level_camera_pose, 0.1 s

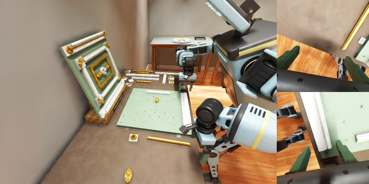R 320 532 838, -1 100 -1, -97 -1 23, 63. L 233 526 354, 0 100 0, 4 0 100, 110. Base. Camera 623, -3 54 84, 100 5 0
R580633459499600499403499523063 L558631338500600500504500600110 B500500500

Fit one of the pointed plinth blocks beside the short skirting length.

R583633473500600500403500523063
